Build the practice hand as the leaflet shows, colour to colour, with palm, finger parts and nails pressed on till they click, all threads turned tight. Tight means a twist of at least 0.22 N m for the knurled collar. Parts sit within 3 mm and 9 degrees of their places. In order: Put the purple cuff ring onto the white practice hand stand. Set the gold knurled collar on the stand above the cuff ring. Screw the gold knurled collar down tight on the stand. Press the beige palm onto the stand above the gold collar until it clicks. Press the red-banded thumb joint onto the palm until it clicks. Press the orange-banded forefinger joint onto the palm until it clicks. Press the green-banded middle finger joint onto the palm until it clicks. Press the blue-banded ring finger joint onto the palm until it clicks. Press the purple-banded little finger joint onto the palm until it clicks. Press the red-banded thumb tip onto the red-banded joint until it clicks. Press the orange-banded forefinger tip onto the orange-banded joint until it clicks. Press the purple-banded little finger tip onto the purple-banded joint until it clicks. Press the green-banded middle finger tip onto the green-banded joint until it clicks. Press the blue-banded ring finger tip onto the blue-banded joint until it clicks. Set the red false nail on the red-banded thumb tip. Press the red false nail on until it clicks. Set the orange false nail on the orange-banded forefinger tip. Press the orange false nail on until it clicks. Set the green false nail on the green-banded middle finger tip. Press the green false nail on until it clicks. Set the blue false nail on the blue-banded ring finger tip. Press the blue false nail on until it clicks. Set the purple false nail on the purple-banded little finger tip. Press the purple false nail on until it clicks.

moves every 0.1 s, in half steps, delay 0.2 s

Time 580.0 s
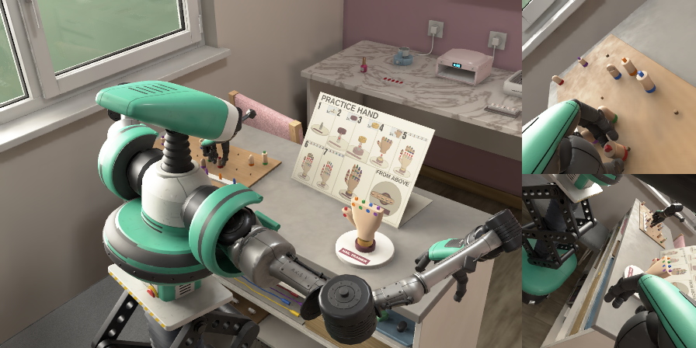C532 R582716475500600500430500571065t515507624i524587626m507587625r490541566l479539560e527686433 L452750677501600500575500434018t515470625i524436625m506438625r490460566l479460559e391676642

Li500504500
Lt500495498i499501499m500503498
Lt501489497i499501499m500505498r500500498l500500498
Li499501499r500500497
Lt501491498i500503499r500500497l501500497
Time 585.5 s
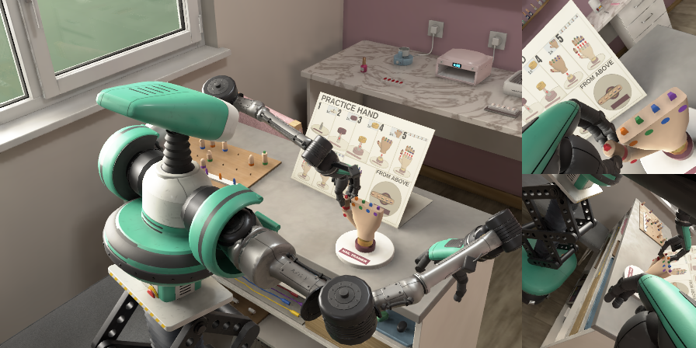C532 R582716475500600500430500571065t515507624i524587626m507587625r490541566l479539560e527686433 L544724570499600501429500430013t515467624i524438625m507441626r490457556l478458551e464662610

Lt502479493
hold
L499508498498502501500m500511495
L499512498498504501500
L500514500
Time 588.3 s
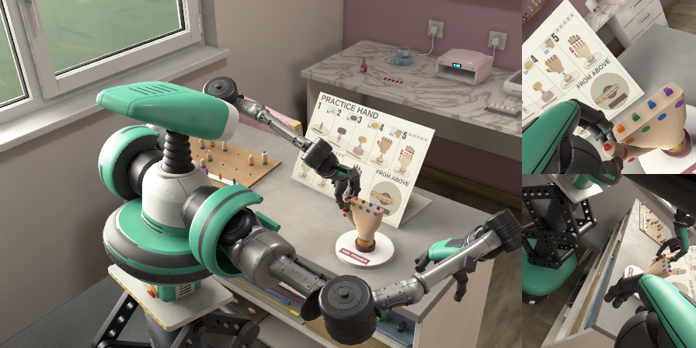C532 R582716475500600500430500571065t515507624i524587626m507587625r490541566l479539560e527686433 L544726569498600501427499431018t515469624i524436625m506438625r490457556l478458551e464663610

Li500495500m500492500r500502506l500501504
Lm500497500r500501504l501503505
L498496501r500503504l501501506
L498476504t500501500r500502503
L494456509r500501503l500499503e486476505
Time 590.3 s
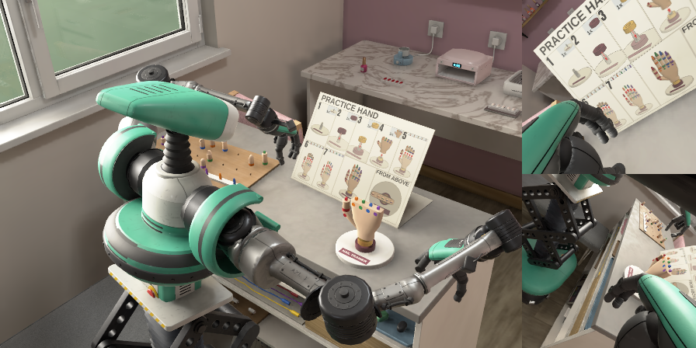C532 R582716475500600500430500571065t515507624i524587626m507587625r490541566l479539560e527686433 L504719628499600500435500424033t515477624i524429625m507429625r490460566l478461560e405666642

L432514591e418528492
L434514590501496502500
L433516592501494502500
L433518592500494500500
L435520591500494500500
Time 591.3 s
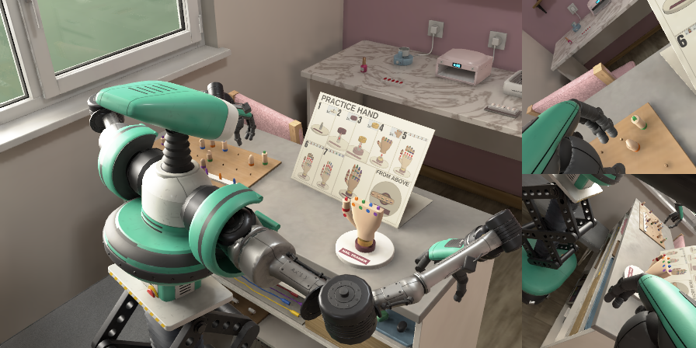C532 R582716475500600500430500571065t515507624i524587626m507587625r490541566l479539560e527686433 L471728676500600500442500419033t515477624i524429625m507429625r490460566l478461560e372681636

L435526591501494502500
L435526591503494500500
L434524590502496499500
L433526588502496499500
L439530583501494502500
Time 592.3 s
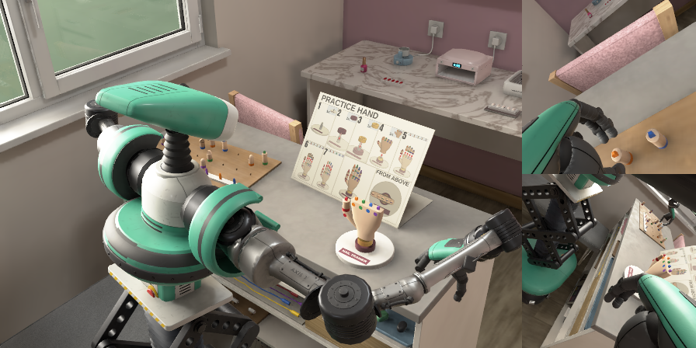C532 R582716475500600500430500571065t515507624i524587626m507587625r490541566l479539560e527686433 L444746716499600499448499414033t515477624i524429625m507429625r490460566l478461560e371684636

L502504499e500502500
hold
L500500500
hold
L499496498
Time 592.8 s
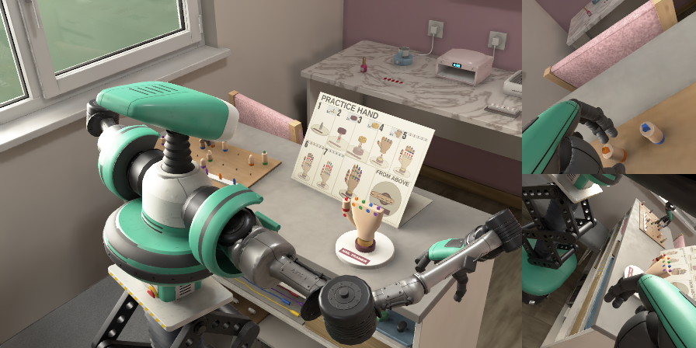C532 R582716475500600500430500571065t515507624i524587626m507587625r490541566l479539560e527686433 L444749716500600500448500414033t515477624i524429625m507429625r490460566l478461560e371684636

L499492498
hold
hold
hold
Lt500496500i500505500m500505500
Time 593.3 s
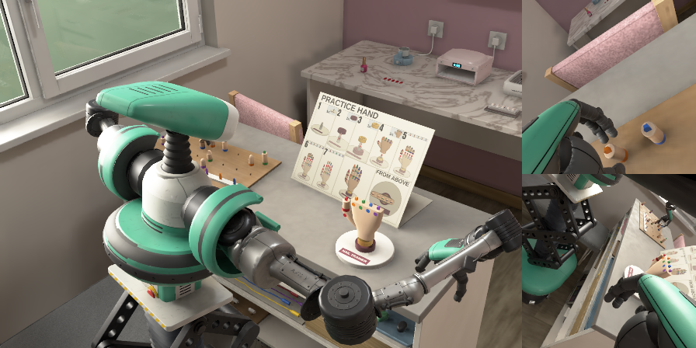C532 R582716475500600500430500571065t515507624i524587626m507587625r490541566l479539560e527686433 L444748716500600500448500414033t515477624i524429625m507429625r490460566l478461560e371684636

hold
L499498498t500496500i500505500m500505500
Lt500496500i500505500m500505500
Li500505500m500505500
L500500500t500497500i500505500m500505500
Lt500496500i500505500m500505500
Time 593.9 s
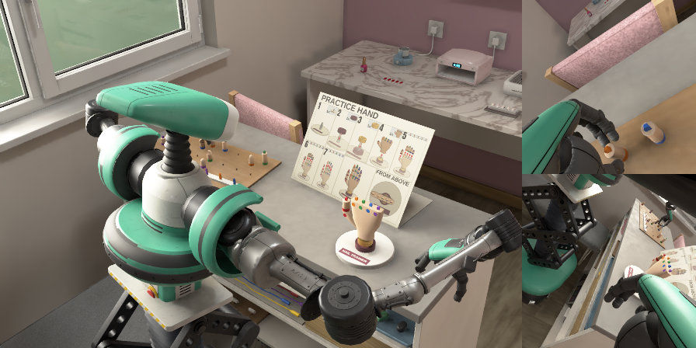C532 R582716475500600500430500571065t515507624i524587626m507587625r490541566l479539560e527686433 L443748715500600500448500414019t515471624i524437625m507437625r490460566l478461560e371684635

Li500505500m500505500
Lt500499500i499505500m500505500
Lt500499500i499501500m500501500
Lt500493498i499502499m500502498r500500499l501500499
Lt501488497i499503498m499504497r500500497l501500497
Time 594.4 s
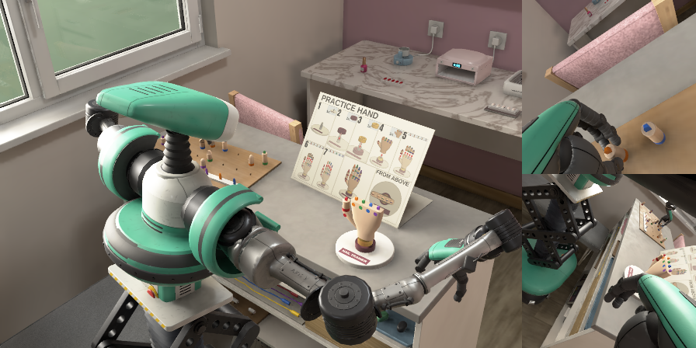C532 R582716475500600500430500571065t515507624i524587626m507587625r490541566l479539560e527686433 L444748715500600500448500414013t515470625i524443626m507442626r490460566l478461560e371684635

Lt501487496i499505498m499505497
Lt501489497r500500497l501500497
Lt501489497i499506498m500506498r500500497
Lr500500497l500500498
L500492500r500500497l500500498
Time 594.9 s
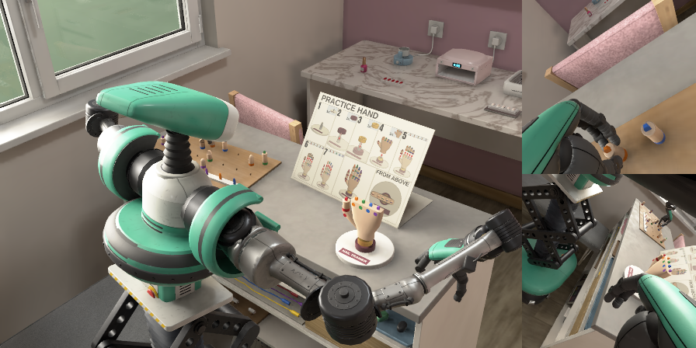C532 R582716475500600500430500571065t515507624i524587626m507587625r490541566l479539560e527686433 L443748715500600500448500414011t515468624i524442625m506442625r490460562l479461556e371684635

L500478500
L503460498r500499497l500499498
L509442491
L522440469
L544448441t500489497r499499499l500499498
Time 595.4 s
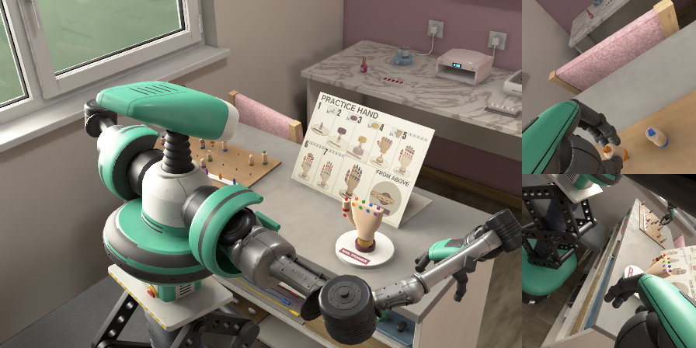C532 R582716475500600500430500571065t515507624i524587626m507587625r490541566l479539560e527686433 L444741715500600500448500414011t515468624i524442625m506442625r490460558l479460553e370684635

L560460420
L567466412497502500500
L567468412r500498499
L567470412499502498500
L566470413500502500500
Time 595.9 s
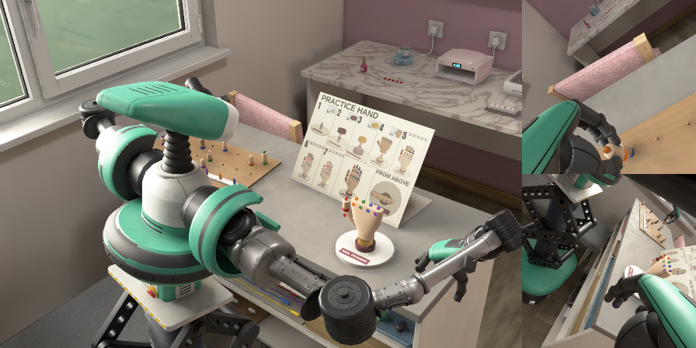C532 R582716475500600500430500571065t515507624i524587626m507587625r490541566l479539560e527686433 L458730695500600500448500415011t515468624i524442625m506442625r490458557l478459551e369683634

L566468413e526480516
L566468410498502501500e532474514
L566468410e539472514
L566472410499502498500e546470516
L567472412499502498500
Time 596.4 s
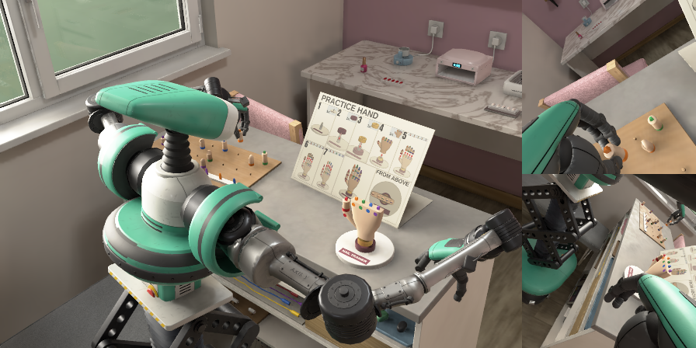C532 R582716475500600500430500571065t515507624i524587626m507587625r490541566l479539560e527686433 L474722672500600501447500415011t515468624i524442625m506442625r490457556l478459551e375678637

L567470412
L566474410498502501500
L566476410e570460511
L566476410500504500500e573458506
L566478413e577458501
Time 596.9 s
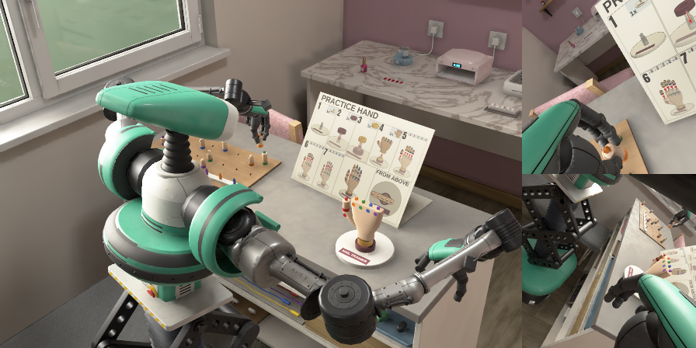C532 R582716475500600500430500571065t515507624i524587626m507587625r490541566l479539560e527686433 L491716648500600500446500416011t515468624i524442625m506442625r490457556l478459551e391669641

L566478410e588462496
L566480410e593464489
L568482409499502498500e592466483
L568484409e591468476
L568484409499502498500e592474471
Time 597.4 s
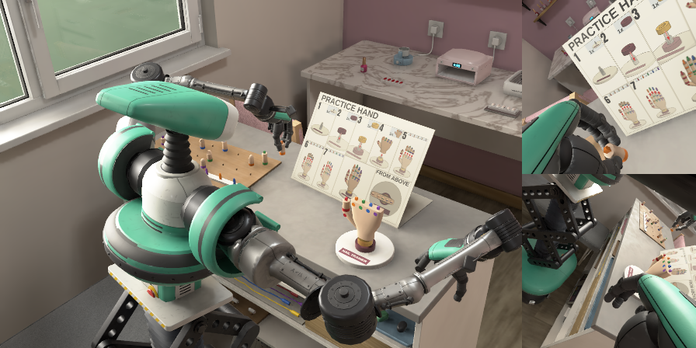C532 R582716475500600500430500571065t515507624i524587626m507587625r490541566l479539560e527686433 L508711625500600500444500417011t515468624i524442625m506442625r490457556l478459551e414659639

L566486410e592476463
L566486410500502500500
L568488409
L568490409500502500500
L568490409499502498500e580488437
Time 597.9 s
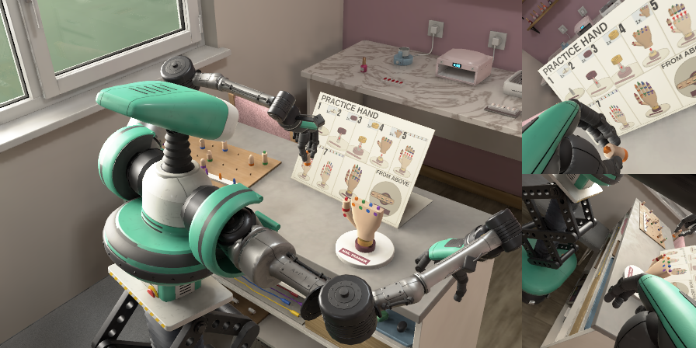C532 R582716475500600500430500571065t515507624i524587626m507587625r490541566l479539560e527686433 L524707601499600500443500418011t515468624i524442625m506442625r490457556l478459551e439654629

L566490410500504497500
L566488410
L565488409
L565492412e570522423
L559498421500502497500e561526427
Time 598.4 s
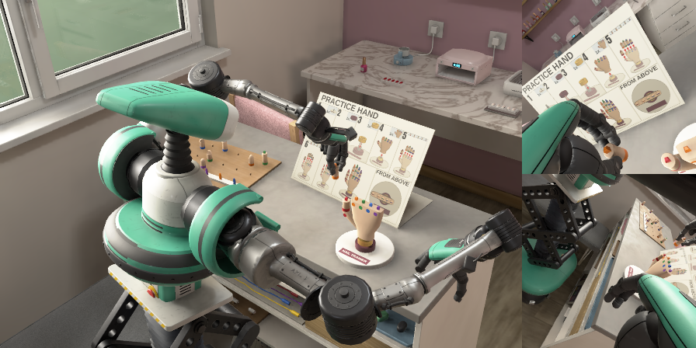C532 R582716475500600500430500571065t515507624i524587626m507587625r490541566l479539560e527686433 L541705576499600500442499419011t515468624i524442625m506442625r490457556l478459551e459653610

L544508441
L519524472
L504526495e508520501
L500514503500500500500e503518508
L500504503500500500500e501508504
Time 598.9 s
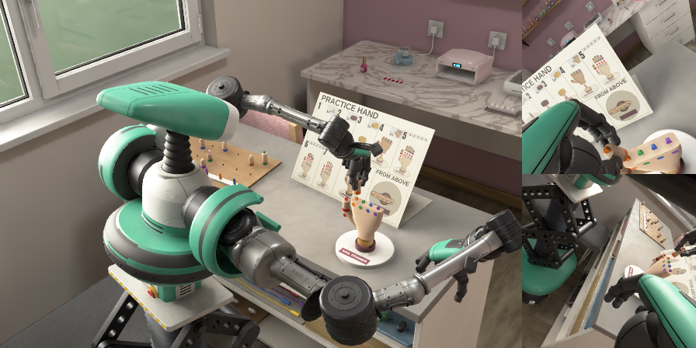C532 R582716475500600500430500571065t515507624i524587626m507587625r490541566l479539560e527686433 L550708564500600500441500419011t515468624i524442625m506442625r490457556l478459551e468659599

hold
hold
L499500498503502500500t501483495i499508498m499509496
L497502500503504500500t502478492i498510496m499511494
L497504500
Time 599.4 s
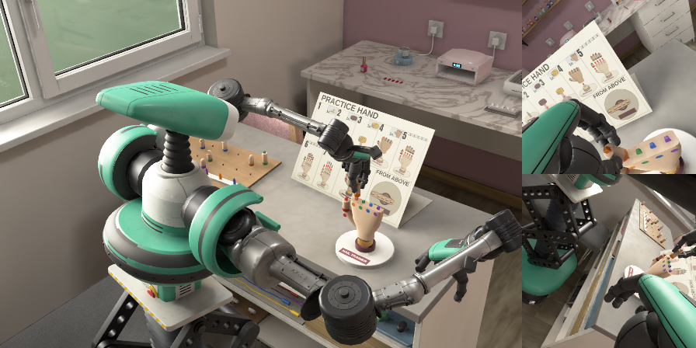C532 R582716475500600500430500571065t515507624i524587626m507587625r490541566l479539560e527686433 L550709564500600500440500420010t515468624i524443625m506442625r490457556l478459551e469660599

L499506498t502478492i498511496m500512494
L499506498m500512495
L500508500501500502500
L500506500
L499508498
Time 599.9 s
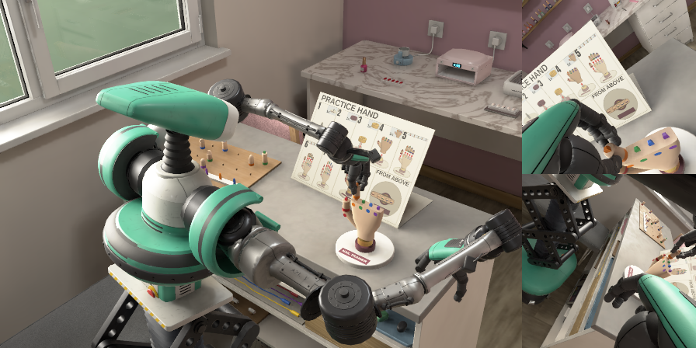C532 R582716475500600500430500571065t515507624i524587626m507587625r490541566l479539560e527686433 L550711564500600501439501420009t515467624i525443625m506442625r490457556l478459551e469660599

hold
hold
hold
L500508500500496500500
L498512501500492500500e507518500
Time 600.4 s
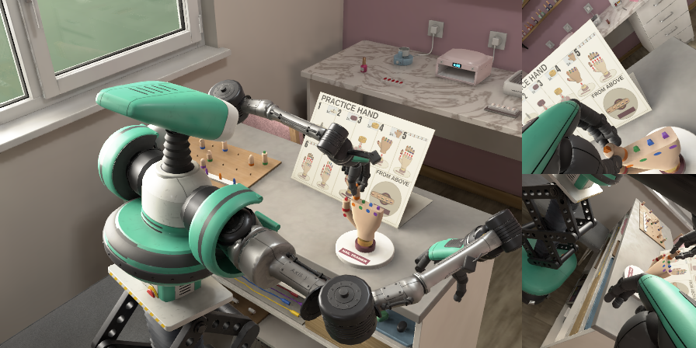C532 R582716475500600500430500571065t515507624i524587626m507587625r490541566l479539560e527686433 L550711564499600502439501420009t515467624i525444625m506442625r490457556l478459551e469660599

L498516501e507522503
L500518500e507520503
L500520500e504514502
L500520500e504512502
L500520500
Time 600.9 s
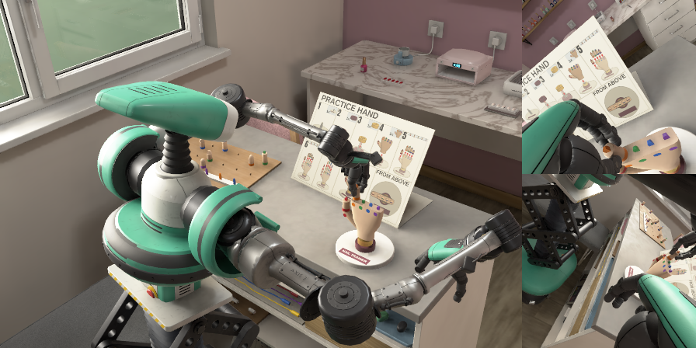C532 R582716475500600500430500571065t515507624i524587626m507587625r490541566l479539560e527686433 L550712564500600502442501418009t515467624i525444625m506442625r490457556l478459551e470663599

L500518500
L500518500
hold
L500512500
L500506500
L500502500
L500500500
